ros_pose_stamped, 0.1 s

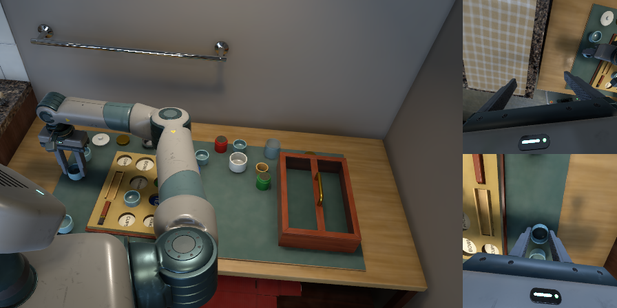R 663 9 37, 0 -1 -100, 38 92 -1, 46. L 648 276 280, 0 0 -100, 0 -100 0, 128. Base. Camera -227 -185 1015, 64 -24 -73, -27 -96 8
right_pose: {position: {x: 0.6634, y: 0.0087, z: 0.0372}, orientation: {x: -0.195, y: -0.981, z: 0.004, w: 0.002}}
right_gripper: {position: 0.0464}
left_pose: {position: {x: 0.6479, y: 0.2757, z: 0.2799}, orientation: {x: -1.000, y: 0.000, z: 0.001, w: 0.000}}
left_gripper: {position: 0.1280}
base: {forward: 0.0000, left: 0.0000, turn_left: 0.000}

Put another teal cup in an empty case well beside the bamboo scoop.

right_pose: {position: {x: 0.6645, y: 0.0033, z: 0.0525}, orientation: {x: -0.195, y: -0.981, z: 0.004, w: 0.001}}
right_gripper: {position: 0.0364}
left_pose: {position: {x: 0.6479, y: 0.2755, z: 0.2799}, orientation: {x: -1.000, y: 0.000, z: 0.001, w: 0.000}}
